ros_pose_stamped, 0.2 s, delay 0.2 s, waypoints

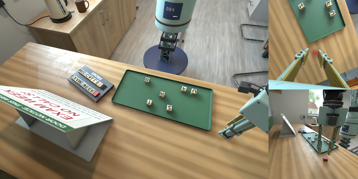R 916 363 72, -1 -2 -100, -84 54 0, 44. Camera 1179 107 592, -51 -23 -83, -33 94 -5
pose: {position: {x: 0.9156, y: 0.3633, z: 0.0720}, orientation: {x: 0.477, y: -0.879, z: 0.006, w: 0.007}}
gripper: {position: 0.0440}

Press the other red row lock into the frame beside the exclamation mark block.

pose: {position: {x: 0.9157, y: 0.3853, z: 0.0624}, orientation: {x: 0.473, y: -0.881, z: -0.001, w: 0.001}}
